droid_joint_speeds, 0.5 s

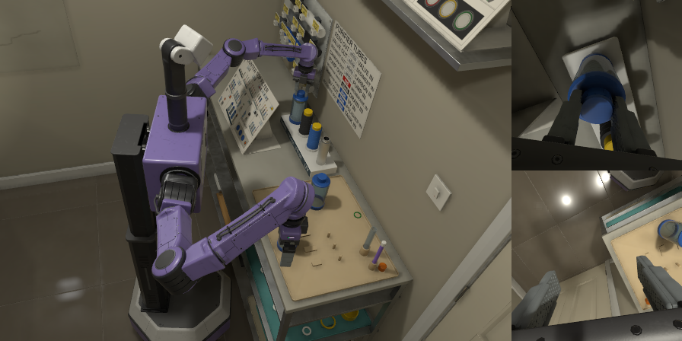R joints 169 78 43 108 -1 -156 95, 380 -409 400, 0 0 -100, 0 100 0, 94. L joints 122 63 44 59 -38 -100 -82, 534 581 204, 1 0 -100, 98 -22 1, 37. Torso joints 825. Base. Camera 230 -1068 1366, 5 70 -72, 100 -1 7

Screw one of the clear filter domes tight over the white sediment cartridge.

[0.00, 0.00, 0.00, 0.00, 0.00, 0.00, 0.00, 0.00, -0.06, 0.02, 0.11, -0.01, -0.03, -0.04, -0.91, 1.00, 0.000, 0.000, 0.000, 0.000]
